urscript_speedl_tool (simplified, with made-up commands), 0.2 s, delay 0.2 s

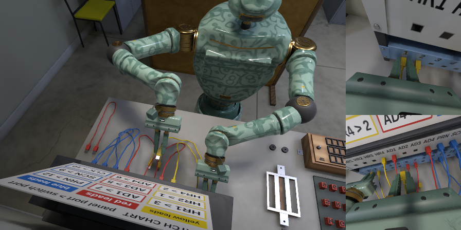R -55 618 288, -15 71 -69, -97 1 23, 14. L 106 742 164, -18 64 -75, -97 1 24, 15. Base. Camera 805, -1 82 57, 100 2 0

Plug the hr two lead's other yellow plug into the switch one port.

right: speedl(in_tool([0.001, 0.000, 0.001, 0.00, 0.00, 0.00]), a=5)
right: rq_move(255)
left: speedl(in_tool([-0.018, -0.004, -0.039, 0.00, 0.00, 0.00]), a=5)
left: rq_move(193)
set_base([0.000, 0.000, 0.00])
